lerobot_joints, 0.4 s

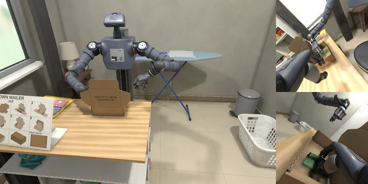R joints 51 29 -60 82 104 -60 -63, 521 -9 36, -2 33 -94, -5 94 33, 12, tips 15 34 123, 23 62 125, 6 62 124, -11 43 56, -22 42 51. L joints 46 60 -34 102 111 -82 -54, 466 242 172, 1 -17 -98, -5 98 -17, 26, tips 15 -26 124, 23 -67 125, 6 -67 125, -10 -40 66, -21 -39 60. Torso joints 621. Base. Camera 1597 385 745, -87 -13 -47, -12 99 -3
{"right_j1.pos": 51.0, "right_j2.pos": 29.0, "right_j3.pos": -60.0, "right_j4.pos": 81.7, "right_j5.pos": 103.9, "right_j6.pos": -59.5, "right_j7.pos": -63.2, "right_grip.pos": 13, "right_thumb_x.pos": 15.2, "right_thumb_y.pos": 34.3, "right_thumb_z.pos": 123.0, "right_index_x.pos": 22.6, "right_index_y.pos": 61.6, "right_index_z.pos": 124.8, "right_middle_x.pos": 5.9, "right_middle_y.pos": 61.8, "right_middle_z.pos": 123.8, "right_ring_x.pos": -10.5, "right_ring_y.pos": 43.0, "right_ring_z.pos": 55.8, "right_little_x.pos": -22.2, "right_little_y.pos": 41.6, "right_little_z.pos": 50.7, "left_j1.pos": 45.7, "left_j2.pos": 60.2, "left_j3.pos": -33.9, "left_j4.pos": 102.4, "left_j5.pos": 111.2, "left_j6.pos": -81.5, "left_j7.pos": -54.1, "left_grip.pos": 27, "left_thumb_x.pos": 15.2, "left_thumb_y.pos": -25.8, "left_thumb_z.pos": 124.1, "left_index_x.pos": 23.1, "left_index_y.pos": -66.8, "left_index_z.pos": 125.5, "left_middle_x.pos": 6.3, "left_middle_y.pos": -67.3, "left_middle_z.pos": 124.9, "left_ring_x.pos": -10.0, "left_ring_y.pos": -40.5, "left_ring_z.pos": 66.0, "left_little_x.pos": -21.3, "left_little_y.pos": -38.8, "left_little_z.pos": 59.8, "t1.pos": 620.5, "forward.pos": 0.0, "left.pos": 0.0, "turn_left.pos": 0.0}

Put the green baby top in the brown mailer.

{"right_j1.pos": 50.7, "right_j2.pos": 28.6, "right_j3.pos": -60.1, "right_j4.pos": 81.6, "right_j5.pos": 103.7, "right_j6.pos": -59.2, "right_j7.pos": -63.3, "right_grip.pos": 29, "right_thumb_x.pos": 15.2, "right_thumb_y.pos": 23.3, "right_thumb_z.pos": 123.8, "right_index_x.pos": 22.8, "right_index_y.pos": 71.0, "right_index_z.pos": 125.0, "right_middle_x.pos": 5.8, "right_middle_y.pos": 71.3, "right_middle_z.pos": 124.3, "right_ring_x.pos": -10.5, "right_ring_y.pos": 42.0, "right_ring_z.pos": 57.8, "right_little_x.pos": -22.2, "right_little_y.pos": 40.6, "right_little_z.pos": 51.7, "left_j1.pos": 45.7, "left_j2.pos": 60.1, "left_j3.pos": -33.9, "left_j4.pos": 102.4, "left_j5.pos": 111.2, "left_j6.pos": -81.6, "left_j7.pos": -54.1, "left_grip.pos": 27, "left_thumb_x.pos": 15.5, "left_thumb_y.pos": -26.4, "left_thumb_z.pos": 124.5, "left_index_x.pos": 23.1, "left_index_y.pos": -67.0, "left_index_z.pos": 125.5, "left_middle_x.pos": 6.3, "left_middle_y.pos": -66.9, "left_middle_z.pos": 125.2, "left_ring_x.pos": -10.0, "left_ring_y.pos": -40.6, "left_ring_z.pos": 65.6, "left_little_x.pos": -20.9, "left_little_y.pos": -38.7, "left_little_z.pos": 59.4, "t1.pos": 620.4, "forward.pos": 0.1, "left.pos": 0.0, "turn_left.pos": 0.0}
